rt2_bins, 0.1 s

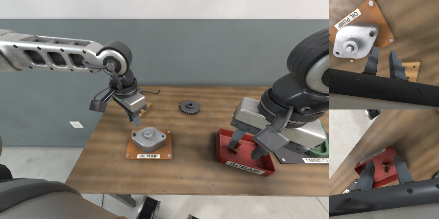R 306 -114 951, 0 0 -100, 26 96 0, 40. L 329 209 907, 0 0 -100, 42 91 0, 22. Base. Head 19 44. Camera 118 26 1210, 68 23 -70, 32 -95 0

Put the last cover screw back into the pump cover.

0 128 128 128 128 128 128 161 136 132 128 128 128 166 205 128 128 128 128 128
